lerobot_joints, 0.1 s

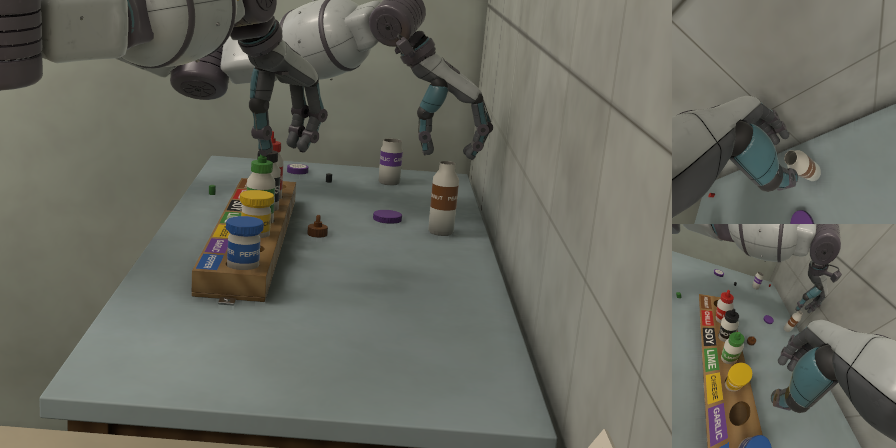R joints 113 35 -86 110 75 -58 22, 678 70 216, 0 0 -100, 56 83 0, 46, tips 21 25 153, 34 91 154, 9 91 155. L joints 83 41 -39 80 37 -81 36, 914 389 165, -2 0 -100, -96 -28 2, 57, tips 21 -20 153, 34 -97 154, 9 -97 154. Torso joints 454. Base. Camera 1040 -1432 554, -17 94 -29, 98 20 7
{"right_j1.pos": 112.8, "right_j2.pos": 34.9, "right_j3.pos": -86.4, "right_j4.pos": 109.7, "right_j5.pos": 75.4, "right_j6.pos": -57.5, "right_j7.pos": 22.1, "right_grip.pos": 38, "right_thumb_x.pos": 21.4, "right_thumb_y.pos": 24.8, "right_thumb_z.pos": 153.5, "right_index_x.pos": 33.7, "right_index_y.pos": 91.1, "right_index_z.pos": 154.4, "right_middle_x.pos": 9.3, "right_middle_y.pos": 90.9, "right_middle_z.pos": 154.8, "left_j1.pos": 82.6, "left_j2.pos": 40.6, "left_j3.pos": -38.9, "left_j4.pos": 79.6, "left_j5.pos": 37.1, "left_j6.pos": -81.3, "left_j7.pos": 36.0, "left_grip.pos": 48, "left_thumb_x.pos": 21.3, "left_thumb_y.pos": -19.5, "left_thumb_z.pos": 153.1, "left_index_x.pos": 33.6, "left_index_y.pos": -96.6, "left_index_z.pos": 154.4, "left_middle_x.pos": 9.3, "left_middle_y.pos": -96.8, "left_middle_z.pos": 154.1, "t1.pos": 454.2, "forward.pos": 0.0, "left.pos": 0.0, "turn_left.pos": 0.0}

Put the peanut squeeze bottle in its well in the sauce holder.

{"right_j1.pos": 112.8, "right_j2.pos": 34.8, "right_j3.pos": -86.4, "right_j4.pos": 109.7, "right_j5.pos": 75.4, "right_j6.pos": -57.6, "right_j7.pos": 22.1, "right_grip.pos": 39, "right_thumb_x.pos": 20.7, "right_thumb_y.pos": 24.8, "right_thumb_z.pos": 153.6, "right_index_x.pos": 33.7, "right_index_y.pos": 91.0, "right_index_z.pos": 154.4, "right_middle_x.pos": 9.3, "right_middle_y.pos": 91.0, "right_middle_z.pos": 154.8, "left_j1.pos": 81.6, "left_j2.pos": 40.7, "left_j3.pos": -38.8, "left_j4.pos": 79.8, "left_j5.pos": 36.7, "left_j6.pos": -80.1, "left_j7.pos": 36.3, "left_grip.pos": 48, "left_thumb_x.pos": 21.6, "left_thumb_y.pos": -18.7, "left_thumb_z.pos": 153.1, "left_index_x.pos": 33.6, "left_index_y.pos": -95.7, "left_index_z.pos": 154.3, "left_middle_x.pos": 9.3, "left_middle_y.pos": -96.7, "left_middle_z.pos": 154.1, "t1.pos": 454.2, "forward.pos": -0.2, "left.pos": 0.0, "turn_left.pos": 0.0}
